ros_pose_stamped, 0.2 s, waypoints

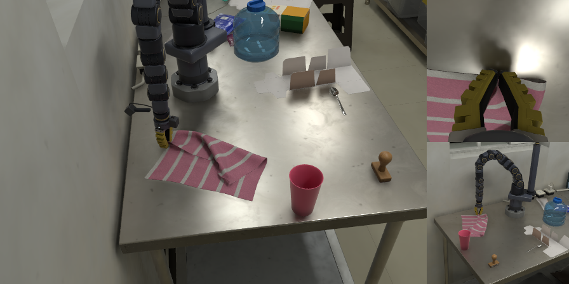R 125 -268 21, -5 -2 -100, -35 94 0, 0. Camera 827 -797 791, -51 53 -68, 76 64 -7
pose: {position: {x: 0.1249, y: -0.2677, z: 0.0208}, orientation: {x: 0.178, y: -0.984, z: 0.007, w: 0.025}}
gripper: {position: 0.0000}

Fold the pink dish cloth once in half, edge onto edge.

pose: {position: {x: 0.1200, y: -0.2686, z: 0.0398}, orientation: {x: 0.178, y: -0.984, z: 0.005, w: 0.013}}
